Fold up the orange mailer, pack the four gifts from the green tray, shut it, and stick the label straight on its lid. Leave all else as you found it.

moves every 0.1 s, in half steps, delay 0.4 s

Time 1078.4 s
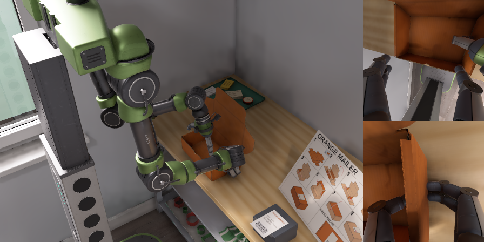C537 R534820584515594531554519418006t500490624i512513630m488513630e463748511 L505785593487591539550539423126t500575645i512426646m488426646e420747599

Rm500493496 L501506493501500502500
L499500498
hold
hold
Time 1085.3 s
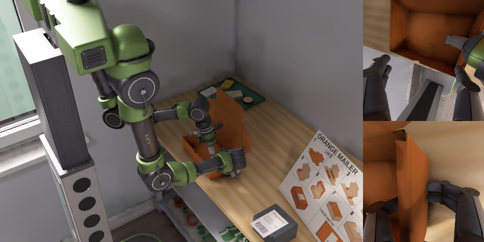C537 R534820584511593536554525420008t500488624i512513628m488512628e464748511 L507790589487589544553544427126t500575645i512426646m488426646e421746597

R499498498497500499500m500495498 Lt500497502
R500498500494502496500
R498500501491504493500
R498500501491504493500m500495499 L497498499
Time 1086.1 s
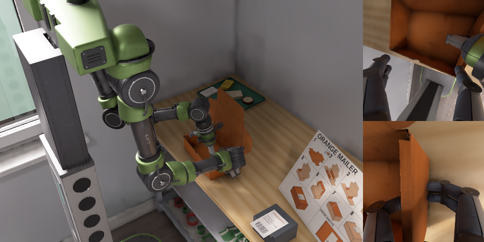C537 R534820584515594532554520418008t500489624i512514630m488513628e463748510 L507790589487589544553544427126t500575646i512426646m488426646e421746597

Rt500505496 L495498504
Rt500504497m500496499
Ri500497498
Rt500503497
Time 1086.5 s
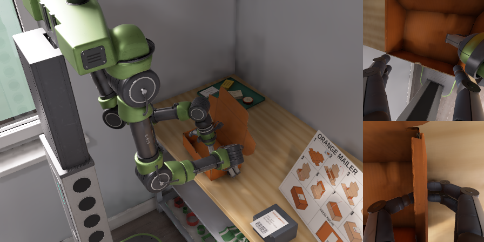C537 R534820584517594530553517417006t500491622i512514630m488513629e462749510 L506789590487589545553544427126t500572647i512426646m488426646e421746597

Rt500503498
Rt500503498
Rt500503498
Rm500497499
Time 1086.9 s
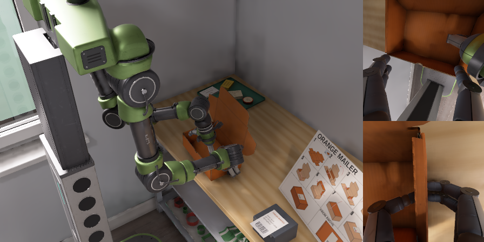C537 R534820584517594530554517417006t500491623i512514630m488513629e462749510 L506789590487589545553544427126t500574646i512426646m488426646e421746597

Rt500503499
hold
Rt500503499
Rt500503498
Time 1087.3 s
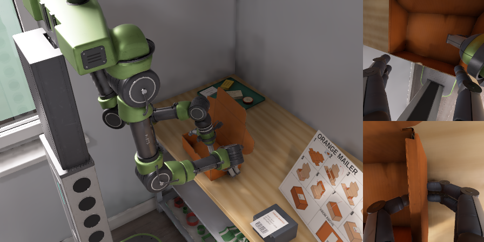C537 R534820584516594530554517417007t500489623i512513630m488513629e462749510 L506789590487589545553544427126t500574646i512426646m488426646e421746597

R497502499i500498499
Rm500498499
Ri500499499
Rt500502498
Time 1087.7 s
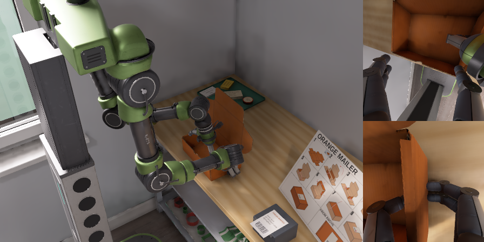C537 R534820584517594530554517417008t500489624i512513629m488513628e462749510 L506789590487589545553544427126t500574646i512426646m488426646e421746597

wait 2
Rt500502499 L500498496
L501498493
L502500495
Rm500499500 L499502498
L498504501
Rt500502500 L496506501501500502500
L494510502503498503500
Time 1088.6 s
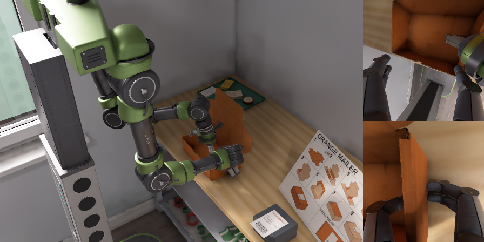C537 R534820584516594530554517417008t500488624i512513629m488513628e462749510 L507789589487589545553544428126t500574646i512426646m488426646e422746597

L495512504506498504500
Ri500499500m500499501 L493514505508498503500
Ri500499500 L494514507508500503500
Ri500499500 L495512504506500504500
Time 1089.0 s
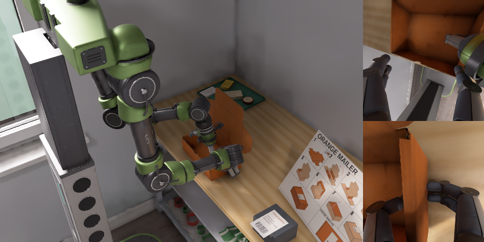C537 R534820584516594530554517417008t500488624i512513629m488513628e462749510 L506790590486588545553545428126t500574646i512426646m488426646e422746597

Ri500500499 L496506501
Ri500500499
hold
Ri500499500
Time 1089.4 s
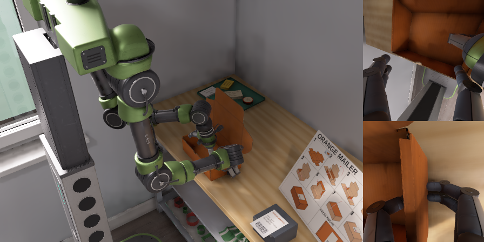C537 R534820584516594530554517417008t500488624i512513629m488513629e462749510 L506792591484586549552549430126t500574646i512426646m488426646e422746597

Ri500500501
Rm500500499
Rt500501500
L498494501497500497500
Ri500499500 L500484500493502494500
L499476498491502493500
L502476495491502495500
L503482492
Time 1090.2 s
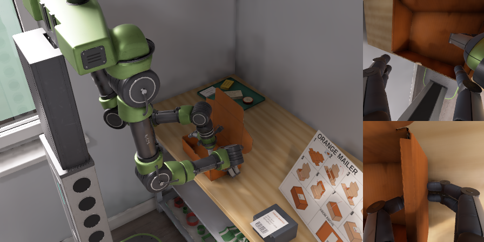C537 R534820584516594530554517417009t500488624i512514630m488513629e462749510 L506793591483586549552550430126t500575646i512426646m488426646e422746597

L504490490497500499500
L503496490
Rt500501499 L500504494
L499508498
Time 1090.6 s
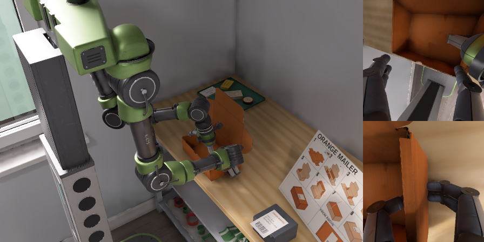C537 R534820584516594530554517417009t500488624i512514630m488513629e462749510 L506789590487588545552545428126t500574646i512426646m488426646e421746597

L498510501
L498508501
Ri500499499m500499500
hold
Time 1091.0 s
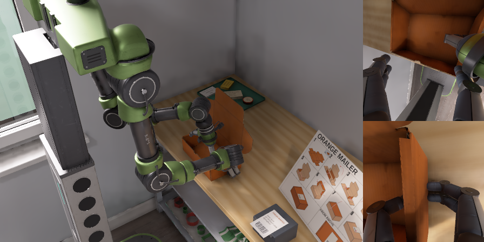C537 R534820584516594530554517417009t500488624i512514630m488513628e462749510 L507789589487589544553544427126t500574646i512426646m488426646e422746597

Lt500501499
Lt500502499
Rm500499501
hold
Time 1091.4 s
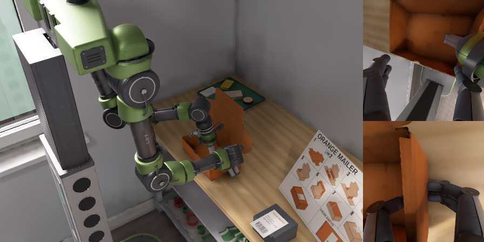C537 R534820584516594530554517417008t500488624i512514629m488513629e462748510 L507790589487589544553544427126t500574646i512426646m488426646e422746597

hold
L496506501505500502500t500503499
L494512502506498504500
L495516504509498505500
Ri500499500m500500499 L494520507509498505500
L492522507511498506500
Rt500500499 L492524507512498508500
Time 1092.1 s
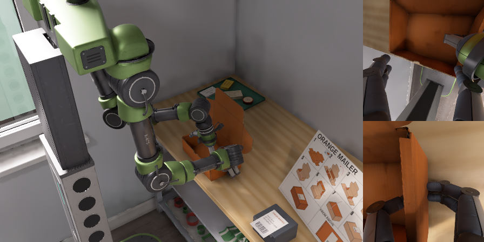C537 R534820584516594530554517417008t500488624i512514629m488513630e462748510 L507790589487589545553544427126t500575646i512426646m488426646e422746597

L492526507
R500498500498500501500i500499500
Rt500501500
Rm500499499
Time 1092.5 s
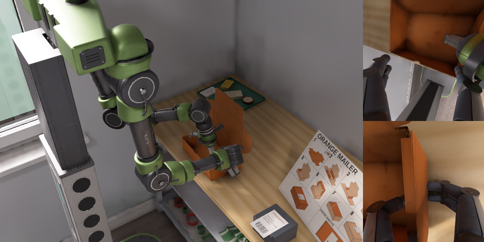C537 R534820584516594530554517417009t500488624i512514629m488514629e462748510 L507791589487588546553545428126t500575645i512426646m488426646e422746597

L492522507
hold
hold
Rm500499500
